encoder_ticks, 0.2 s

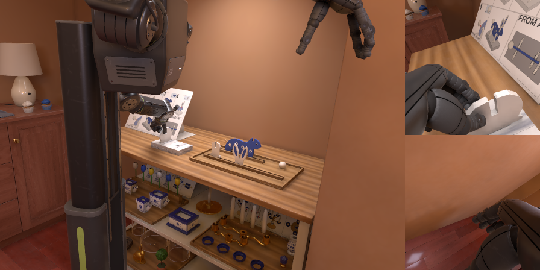R joints -11 129 28 129 -86 54 -117, 440 -229 531, 0 0 -100, 100 0 0, 81, tips 13 -10 103, 18 89 104, 3 90 105, -11 90 102, -24 88 86. L joints -42 6 62 88 -6 -52 116, -75 659 88, 21 43 -88, 88 -48 -3, 4, tips 12 -31 104, 19 -48 105, 5 -48 105, -8 -36 47, -18 -35 43. Torso joints 908. Base. Camera 287 -788 532, -10 95 -29, 99 12 5
1922,3516,2363,3521,1073,2660,716,81,13,-10,103,18,89,104,3,90,105,-11,90,102,-24,88,86,1567,2115,2757,3046,1978,1455,3373,4,12,-31,104,19,-48,105,5,-48,105,-8,-36,47,-18,-35,43,908,0,0,2048

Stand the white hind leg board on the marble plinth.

1922,3516,2363,3521,1073,2660,716,81,13,-10,103,18,89,104,3,90,105,-11,90,102,-24,88,86,1566,2113,2757,3049,1978,1454,3373,6,12,-31,104,19,-50,105,5,-50,105,-8,-36,47,-18,-35,43,908,0,0,2048
